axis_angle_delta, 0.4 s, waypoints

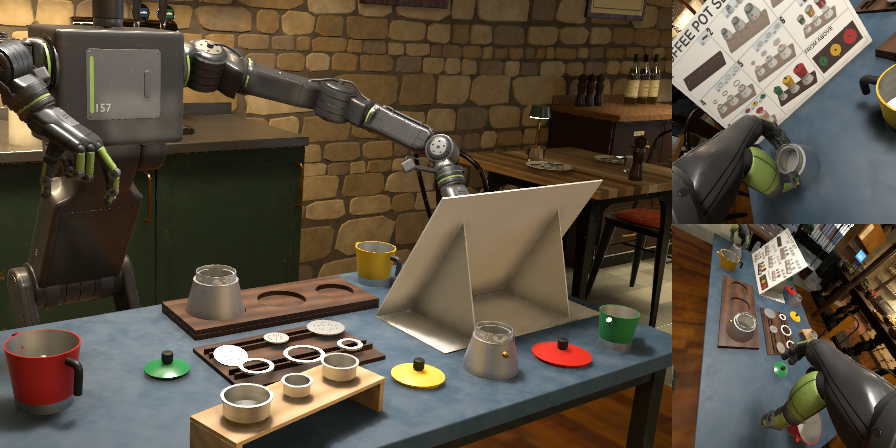R 474 -249 253, 0 0 -100, 64 77 -1, 86, tips 15 -4 124, 24 97 126, 6 97 126, -10 40 66, -21 39 60. L 537 571 64, -1 -1 -100, -98 19 0, 41, tips 15 -20 124, 24 -76 125, 6 -76 125, -10 -40 63, -21 -39 57. Base. Camera 1728 -745 567, -75 61 -26, 62 78 6

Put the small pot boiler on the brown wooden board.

right position: 0.0 0.0 0.0; thumb: 0.0 -0.1 0.0; index: 0.0 0.1 0.0; middle: 0.0 0.0 0.0; ring: 0.0 0.0 0.0; little: 0.0 0.0 -0.1
left position: 0.0 -0.8 2.4; rotation: -0.04 0.17 -0.98 0.8; gripper: 2.6; thumb: 0.1 -1.8 -0.4; index: -0.1 1.1 -0.2; middle: 0.0 1.1 -0.3; ring: 0.0 0.0 -0.4; little: 0.0 -0.1 -0.4
